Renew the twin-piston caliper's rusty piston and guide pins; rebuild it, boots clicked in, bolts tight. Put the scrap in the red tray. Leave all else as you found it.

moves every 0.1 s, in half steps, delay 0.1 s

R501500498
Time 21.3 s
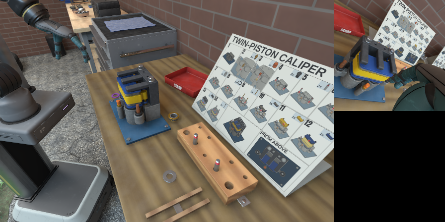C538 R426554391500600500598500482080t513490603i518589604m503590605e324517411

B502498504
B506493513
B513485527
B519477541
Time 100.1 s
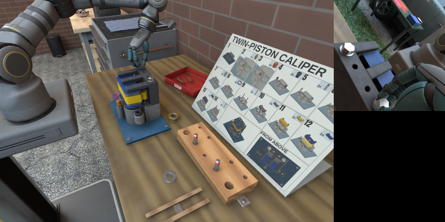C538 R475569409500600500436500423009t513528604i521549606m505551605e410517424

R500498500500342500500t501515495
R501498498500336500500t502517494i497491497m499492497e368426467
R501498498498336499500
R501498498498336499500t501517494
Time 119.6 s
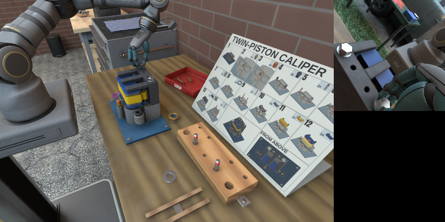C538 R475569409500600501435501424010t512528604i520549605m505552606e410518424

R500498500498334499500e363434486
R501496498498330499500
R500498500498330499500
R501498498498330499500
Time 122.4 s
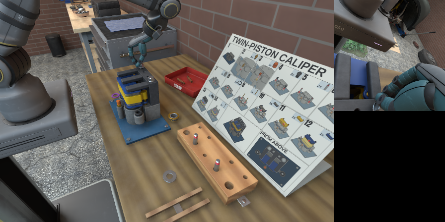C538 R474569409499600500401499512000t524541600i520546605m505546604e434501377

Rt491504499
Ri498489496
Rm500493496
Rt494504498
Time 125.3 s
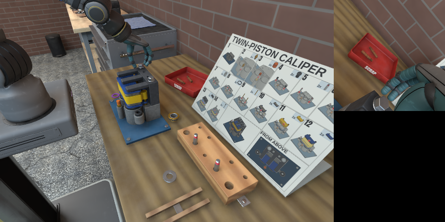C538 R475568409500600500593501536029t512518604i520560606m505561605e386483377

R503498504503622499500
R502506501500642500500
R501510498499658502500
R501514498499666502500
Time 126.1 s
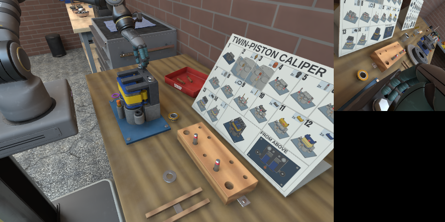C538 R475569410501600501538500408029t512518604i520560606m505561605e385511424

R499504497499668502500
R499502497501668503500e648546499
R499500497501668503500e644514467
R499496497502654501500
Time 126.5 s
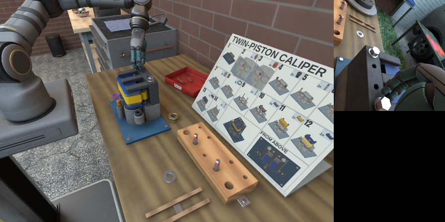C538 R475570410500600500453500412029t512518604i520560606m505561605e407521426

R501494498499610502500
hold
hold
hold
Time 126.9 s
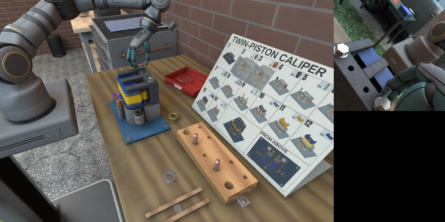C538 R475569410500600499418499442029t512518604i520560606m505561605e417521422

hold
hold
R501498498t500503500i500495500m500496500
Rt500504500i500494500m500495500
Rt500504500i500494500
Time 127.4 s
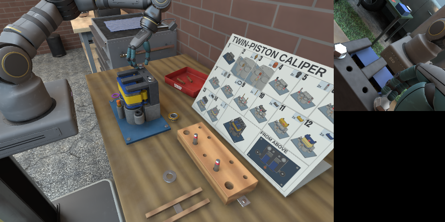C538 R475569410500600500418500443026t512519604i520558606m505559605e417521422

Rt500504500i500494500m500495500
Rt500504500i500494500m500495500
Ri500494499m500495500
Rt500504500i500499499m500495500
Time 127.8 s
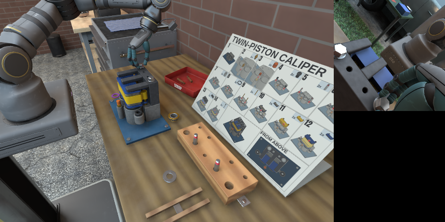C538 R475569410500600500418500443016t513524604i520552606m505553605e417521422

Rt500504500m501500500
Rt500504500
Rt500503499i499496499m500497498
Rt501508497i499493498m499492497
Rt501514495i498490497m499489496
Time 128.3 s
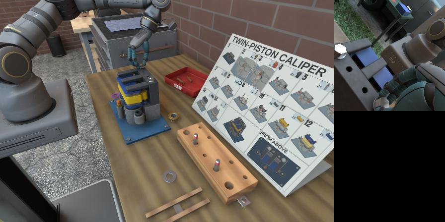C538 R475569410500600500418500443012t513527604i520551605m505552606e417521422

R501500498501486498500t502515495i498490497
R501500498501444498500e461482509
R503500499501396498500i498492498
R503500499500360500500m500490495
R502498501500342500500t500515494
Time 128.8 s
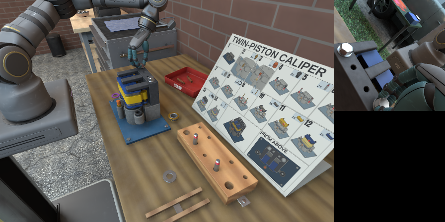C538 R475569410501600501437501422010t515528604i520549605m505551606e409518424

R503498499500334500500t497514495i499492497m500491495e363432485
R503498499498332499500
R502496501498330499500t492513496
R499496502496330498500t495514495i499493497m500490495
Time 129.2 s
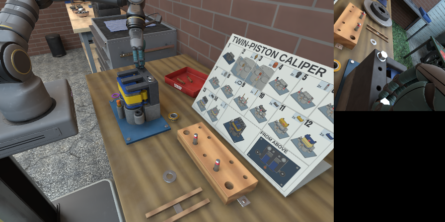C538 R475569409500600502516501401007t520530603i520547605m505552606e390507421

R496496500498332499500e422394373
R494498499498334499500
R493500496498338499500
R493504496498344499500i499495499m500492497
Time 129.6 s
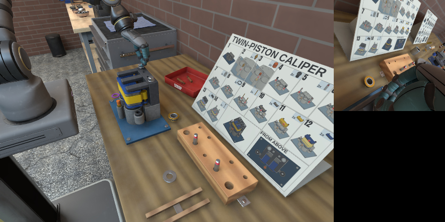C538 R476568410500600501586500448000t521537601i520545604m505548604e380491401

R493510496498362499500t493503499i499496499m500495499e537438339
R494512495499380502500e547462369
R496514498497396501500t497504498i499495498m500494498
R496514498497402501500t498504498
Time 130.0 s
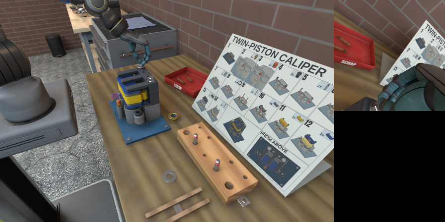C538 R475567410500600501598499517000t517539601i520546604m505547604e385483378

R496514498497402501500t498504498m500494497
R496512498499398502500i498493498
R497512501500390500500t497500500i498494498m500496498
R496510500500372500500t497494503i499496499m500499500
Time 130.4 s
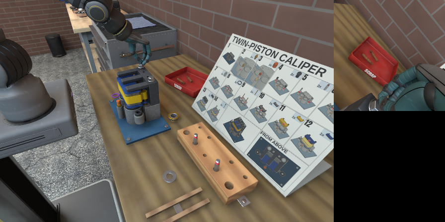C538 R475568409500600500578500563000t517541599i520548605m505545603e392483372

R495510502501356498500t497491504i499496499m500501501
R495510502500342500500
R496510500502334501500t498493504i499494499m500502502
R494510499501332503500
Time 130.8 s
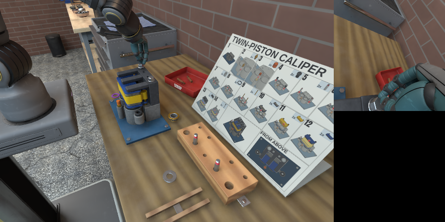C538 R476568410501600500517500599000t515542599i520550606m505542602e408486371

R493510496501332503500t498495503i499493498m500502501
R497512494499332502500t500496502i499493497m500499499
R499512493499332502500t499494503i499494498m501500500
R499512493499332502500
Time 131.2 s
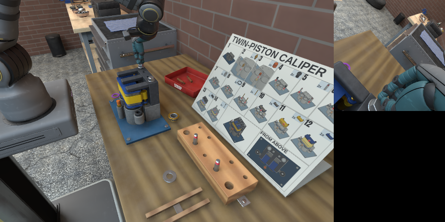C538 R475567411501600500435500576000t514542599i520548606m504542603e426494372

R500510491499348502500
R502510492499392502500
hold
R506512492500474500500
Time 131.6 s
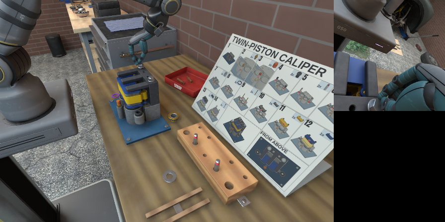C538 R474567410500600501401500513000t514542600i520548606m505543603e433501377

hold
hold
hold
Rt499493503i499495498m500501501
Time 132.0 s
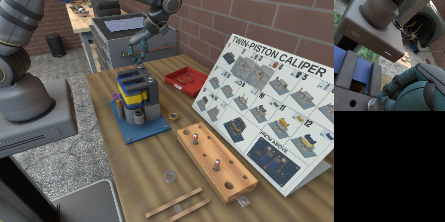C538 R474567410500600501400500505000t514542600i520549606m505543603e434501378

Rt499488504i500500499m500506502
Rt499481505i500507500m500513502
Rt499477505i500511500m500517502
R504510493t498474505i500511499m500517502
R505510496t499471505i500507499m500509500
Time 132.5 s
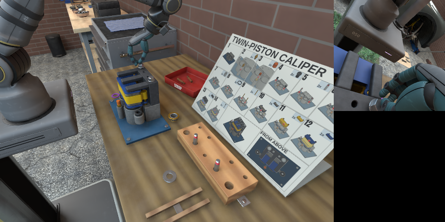C538 R474567410500600501400500506008t513537600i520558606m505558605e434501377

Rt500470505m500503500
Rt500470504
R505512498499514502500t500475502
R501502498500558500500t500501500
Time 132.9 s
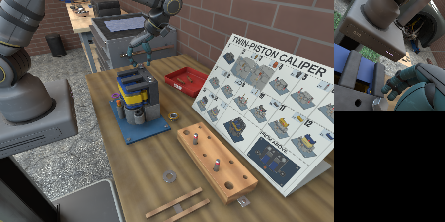C538 R475569410500600501400500506041t513507605i520561605m505561605e434501377

R498498499500604500500t500510500
R501498498500640500500t500512500
R501498498501656503500t500508500
R503498499502662501500
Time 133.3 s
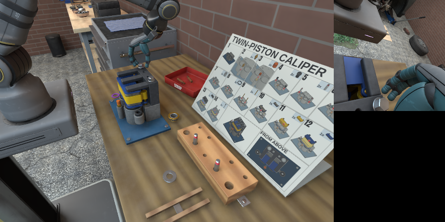C538 R475569410501600500421500561031t513517604i520561605m505561605e428495372

R501498498502664501500
R501500498500666500500
R501500498502666501500
R501500498502666501500
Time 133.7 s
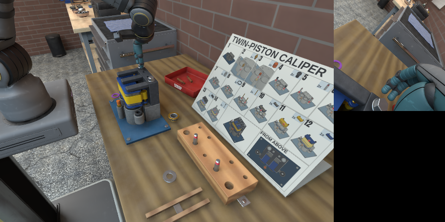C538 R475569410500600500495500600029t513518605i520561605m505561605e411486370

R502500496502660501500
R502500496500644500500
R502500496500626500500
R503498499501612498500e432496521
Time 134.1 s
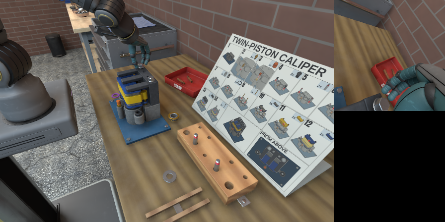C538 R475569409499600499567501574029t513519605i520561605m505561605e394483372

R503498499501604498500
R504496502501602498500e444506563
R503498504503600499500
R503498504503614499500e434540644
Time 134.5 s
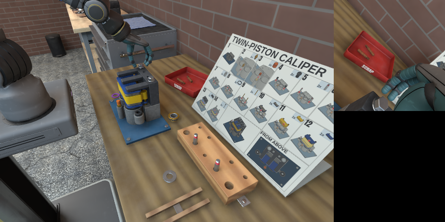C538 R475568409500600500595500530029t513519605i520561605m505561605e385483378

R502502501500632500500
R501508498499650502500
R501514498499662502500
R501516498499666502500
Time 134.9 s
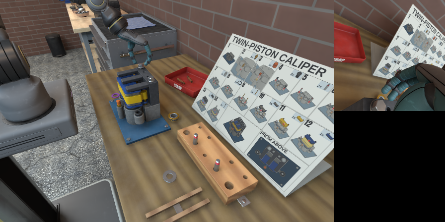C538 R475567410500600501592500460029t513519605i520561605m505561605e376496407

R501512498500666500500
R501508498500666500500
R501506498500666500500
R501504498499666502500
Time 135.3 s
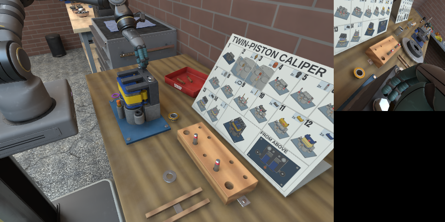C538 R475569410501600501529501404029t513519605i520561605m505561605e387514426

R499502497499666502500e646556514
R499502497501664503500e648522481
R499498497501664503500e639502460
R501496498501630503500
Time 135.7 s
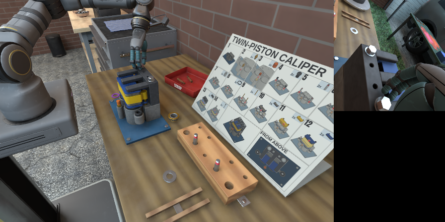C538 R475570410501600500447501415029t513519605i520561605m505561605e408521426

R501492498501584503500
hold
hold
hold
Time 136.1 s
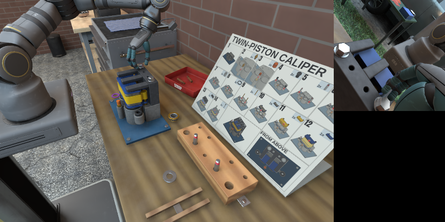C538 R475569410500600500420500440029t513519605i520561605m505561605e416521422

hold
Rm500499500
Rt500504500i500496501m500495500
hold
Rt500505500m500495500
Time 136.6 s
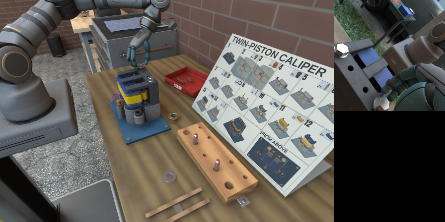C538 R475569410500600500420500440024t513521605i520558606m505557605e417520422

Rt499505500i500494500m500495500
Ri500493500m500495500
Rt500504500i500493500m500495500
Rt500505500i499493500m500497500
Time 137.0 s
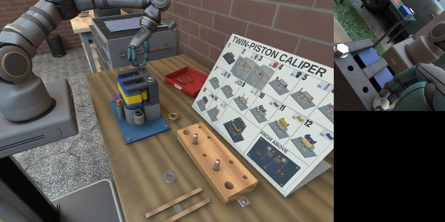C538 R475569410500600500420500440014t513525605i521552606m505553606e416520422

R501500498t500505500i499498499m500500499
Rt500504499i499496499m500497499
Rt501509496i499493497m500494497
Rt501512495i499491497m500492497
Rt501512496
R500500500500466500500m500492497
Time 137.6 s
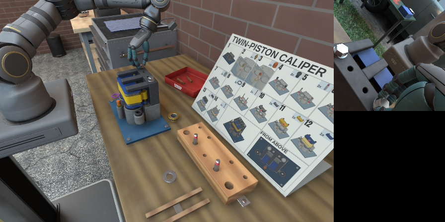C538 R475569409500600500420500440011t513527604i521549605m505552605e416520422

R503500499501420498500i498494498
R503500499501376498500t501513496e405466518
R500500500501350498500t501514495i498493498m500490496
R500498500498338499500t500516494i498492497
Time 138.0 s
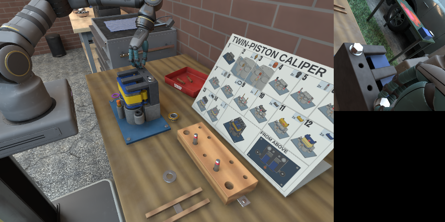C538 R475569409500600501456501410010t516528604i520549605m505553606e406517425

R500498500498334499500t498517494m499489495e362426470
R500498500498332499500t495516494i498491497
R497498501498332499500i499494498m499488495
R494498499498332499500t496513495i499495498m500490496
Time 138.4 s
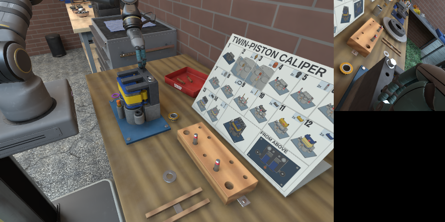C538 R476569410500600501540501408002t519533603i519545604m505550605e387505419

R492500498498332499500
R493498496498338499500
R495500497498344499500i499494498m500492496
R493506496498356499500
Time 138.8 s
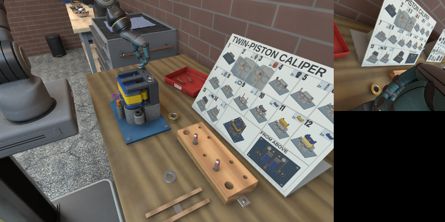C538 R476567410500600501595500469000t521538601i520546604m505547604e379490398

R494510495498374499500t494505498i499494498m500495498e547450351
R496514495497390501500t494506498i498493498m500494498e549472386
R497514496497402501500t497507497m500494497
R496514498497404501500i498492497
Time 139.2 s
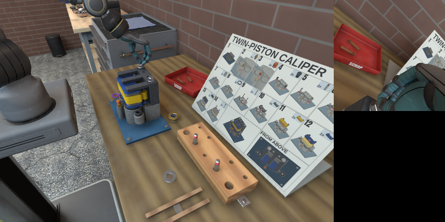C538 R475567410501600501595499530000t518540601i520547605m505547604e386483377

R496514498499400502500
R496512498499394502500t497502499i499492497m500496498
R496512500500380500500t496496502i499494498m500499500
R496512500500362500500t496492503i499495498m500501501
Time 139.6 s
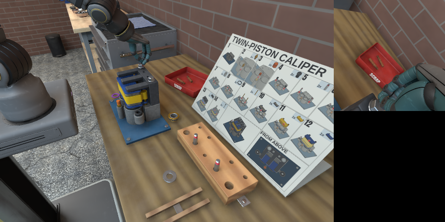C538 R476568409500600500567500574000t517543599i521549606m505545603e394483372

R495510502500348500500
R496510500502340501500t497493503i499493498m500501501
R494510499502368501500t498494503i499492497
R493510496502414501500t498496502i499491497m500502501
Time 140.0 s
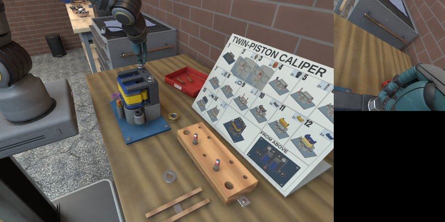C538 R475568410500600500496500600000t514542599i521549606m505544603e410486370

Rt500497502m501500500
Rt500498502m500499500
R498510495499494502500t500497502
hold
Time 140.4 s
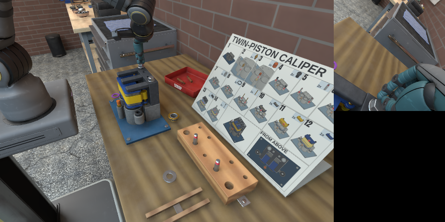C538 R475568410501600501478499598000t514543599i521548606m505544603e414488370

hold
Ri497492498
Rt499494503i498495499m501502501
Rt499485505i499503500m501509502
Rt499477505i500510499m501515502
Rt499475505i500511499m501516502
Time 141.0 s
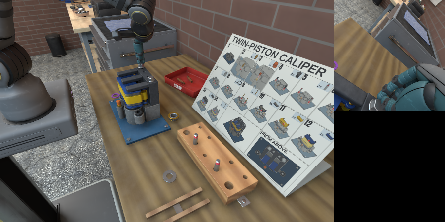C538 R475568410501600501477499597000t514543599i521550606m505547603e415488370

Rt499471506i499511499m500511501
Rt499471505i499505500
Rt499470505m500501500
R503512495499502502500t499469504
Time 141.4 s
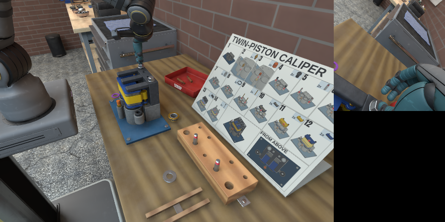C538 R475567410501600500477500597019t514528601i520560605m505561605e415488370

R501498498500534500500t499490501
R500478500500580500500t500506500
R500470500500622500500t500512500
R502468496500646500500t500510500
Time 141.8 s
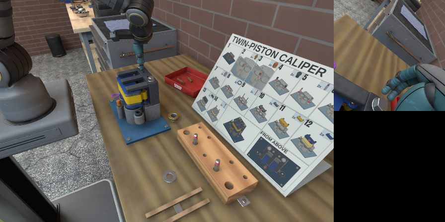C538 R475567410500600500498500600037t513511605i520560605m506560605e407485371

R504476488502650501500
R508484481503644499500
R511492474503636499500e414496518
R517496468501628498500e436502532
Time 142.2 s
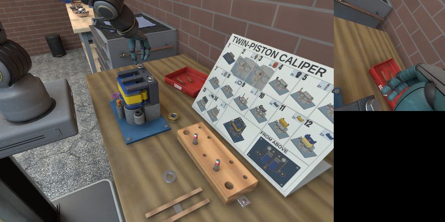C538 R475564408499600499567501574030t513518605i520560605m506560605e390483372

R521500464501624498500
R524500458501624498500
R529500454501628498500
R531502446501636498500e493530621
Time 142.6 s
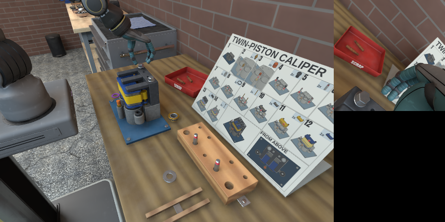C538 R478564402499600500598501518030t513518605i520560605m506560605e384484380

R533504441501646498500e511546646
R534508436500654500500
R530512439500660500500
R526514446499662502500
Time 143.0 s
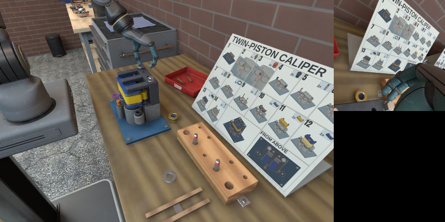C538 R482563394500600501585500447029t513518605i520560605m506560605e386491402

R520514458499662502500
R514514469499662502500
R508518481500660500500
R503524490500660500500
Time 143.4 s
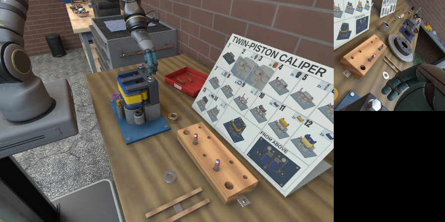C538 R485565388500600500516500401029t513518605i520560605m506560605e404507418

R500532496502660501500e642584496
R501534498501646503500e628568475
R501526498501606503500
hold
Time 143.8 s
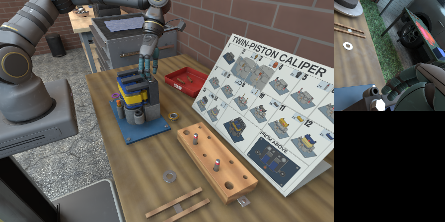C538 R486569387501600500440501420029t513518605i520560605m506560605e423518417

hold
hold
hold
hold
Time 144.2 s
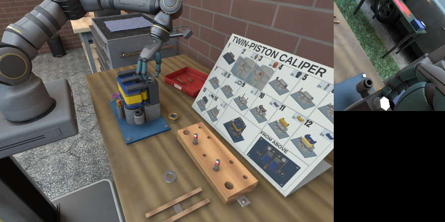C538 R486571387500600500427500432029t513518605i520560605m506560605e425519416

Rt500504500i500496500m500496500
Rt500505500i500495500m500495500
Rt500505500m500495500
Rt500505500i500495500m500495500
Rt500505500i500495500m500495500
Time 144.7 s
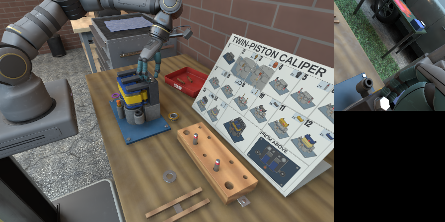C538 R486570387500600500427500432020t513522605i520556605m506555605e425519416

Rt500505500i500495500m500495500
Rt500505500i500495500m500499500
R501500498t500503499i500499499m500498499
Rt501514495i499494498m499493497
